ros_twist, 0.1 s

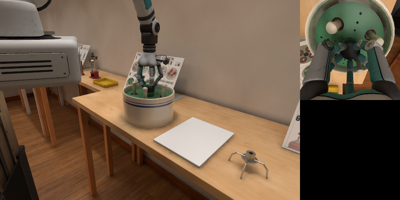R 460 317 1037, -1 0 -100, -90 43 0, 42, tips 0 -29 147, 27 -10 146, 18 23 147, -17 23 147, -27 -9 146. Base. Camera 170 -446 1269, 34 87 -36, 93 -36 2

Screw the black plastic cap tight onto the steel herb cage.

twist: {linear: {x: -0.002, y: -0.006, z: -0.003}, angular: {x: -0.03, y: 0.03, z: -1.97}}
gripper: {position: 0.042}
thumb: {thumb_x: 0.000, thumb_y: 0.000, thumb_z: 0.000}
index: {index_x: 0.000, index_y: 0.000, index_z: 0.000}
middle: {middle_x: 0.000, middle_y: 0.000, middle_z: 0.000}
ring: {ring_x: 0.000, ring_y: 0.000, ring_z: 0.000}
little: {little_x: 0.000, little_y: 0.000, little_z: 0.000}
cmd_vel: {linear: {x: 0.000, y: 0.000}, angular: {z: 0.00}}
